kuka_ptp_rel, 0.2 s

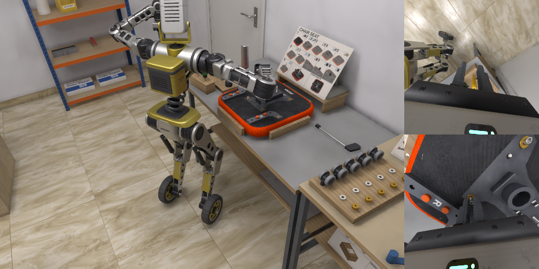R joints 97 109 -114 134 -104 79 92, 233 -398 109, 0 0 -100, 90 43 0, 10. L joints 97 78 -67 121 108 -115 -32, 317 331 332, 0 0 -100, 98 18 0, 26. Torso joints 393. Base. Camera -1185 -997 1127, 63 46 -62, 54 -84 -7

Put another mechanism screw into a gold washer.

R: PTP_REL {A1 -0.75, A2 -0.72, A3 -1.20, A4 -0.51, A5 -1.04, A6 -1.67, A7 0.49}
R: GRIP(0.0)
